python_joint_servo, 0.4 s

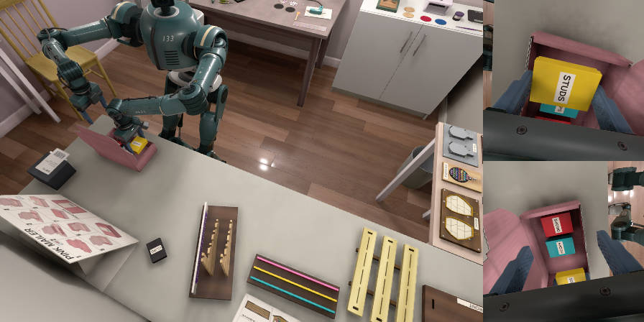R joints 94 33 -84 100 94 -97 -26, 452 -115 193, 0 0 -100, -100 -7 0, 83. L joints 94 20 -105 93 93 -78 -13, 456 47 86, 0 2 -100, 100 8 0, 73. Torso joints 369. Base. Camera 868 756 976, -50 -24 -83, -45 89 1
right.servo_j([1.633, 0.578, -1.473, 1.749, 1.647, -1.691, -0.461])
right.gripper.move(0.083)
left.servo_j([1.644, 0.348, -1.825, 1.623, 1.625, -1.354, -0.228])
left.gripper.move(0.073)
torso.move(0.369)
base.move(0.000, 0.000, 0.000)

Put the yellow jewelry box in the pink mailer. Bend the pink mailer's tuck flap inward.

right.servo_j([1.743, 0.618, -1.424, 1.728, 1.755, -1.793, -0.498])
left.servo_j([1.545, 0.301, -1.905, 1.529, 1.550, -1.238, -0.250])
left.gripper.move(0.072)
torso.move(0.373)
